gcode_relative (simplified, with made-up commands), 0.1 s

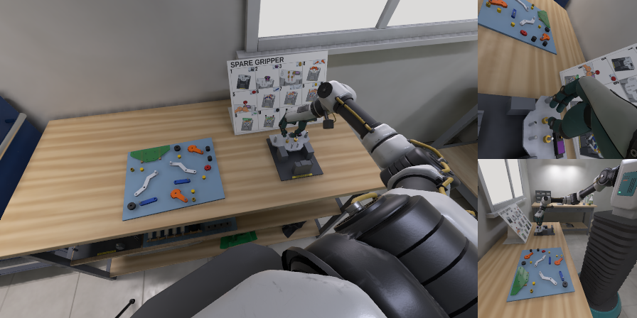R 435 -504 900, 7 4 -100, 75 65 7, 14, tips 14 32 124, 24 62 126, 6 62 125, -10 41 61, -22 41 55. Base. Head -31 53. Camera 59 -45 1493, 51 -31 -80, -52 -85 0

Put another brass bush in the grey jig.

G91 G1 X-7.5 Y18.9 Z1.2 A0.0 B0.0 C4.2 S14.5
M100 (ring) 0.1 -0.4 1.4
